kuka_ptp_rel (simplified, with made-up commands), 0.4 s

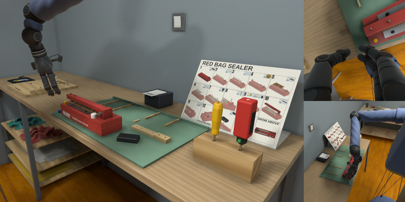R joints 82 -3 -115 116 -69 -36 -47, 474 222 129, 26 18 -95, -24 -94 -24, 20, tips 0 -22 177, 15 20 178, -15 21 178. Torso joints 900. Camera 260 -917 406, 54 79 -30, 82 -57 0

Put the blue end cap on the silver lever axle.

PTP_REL {A1 -3.22, A2 -1.06, A3 0.85, A4 -11.31, A5 -0.75, A6 15.13, A7 22.20}
GRIP(20.4)
SET_torso({t1 -1.0})
